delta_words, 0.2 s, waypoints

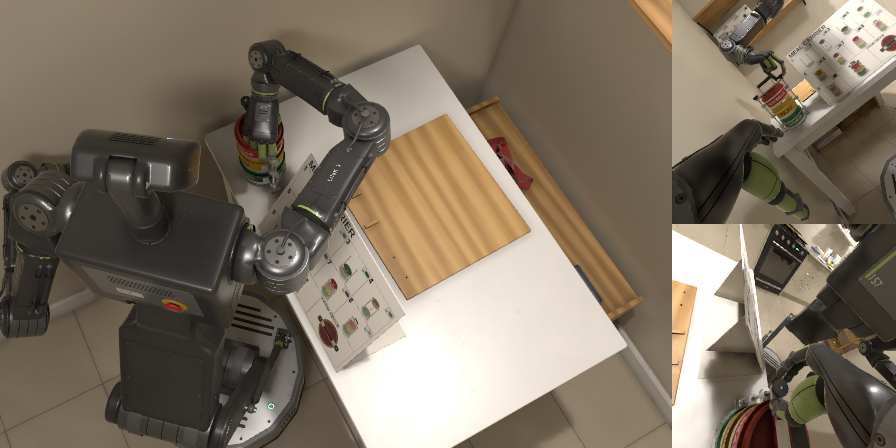R -97 1424 798, 0 100 0, -13 0 -99, 31, tips 15 24 124, 24 69 125, 6 70 126, -10 40 66, -21 39 60. L -461 1506 724, 35 93 13, -86 37 -35, 96, tips 15 12 123, 21 -106 124, 4 -106 125, -13 -107 122, -28 -104 102. Base. Camera 1650, 4 92 39, 100 -4 0

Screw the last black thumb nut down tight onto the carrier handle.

R left 1 away 1 tipaway 0 close 10t500506500i500494500m500492499r500500500l500500500 L left 1 tipaway 0 B500500500
